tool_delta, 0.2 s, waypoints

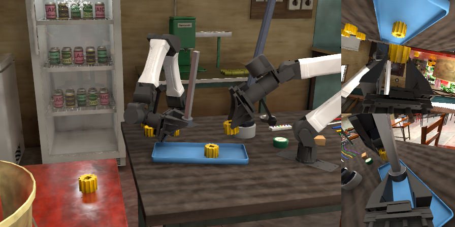R 57 403 1238, 87 22 -45, -47 5 -88, 37. L 207 407 1224, -80 59 -4, 7 2 -100, 48. Camera 509, 0 29 96, 100 0 0

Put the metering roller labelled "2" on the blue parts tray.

R500500500500500500490 L528502513498501500498
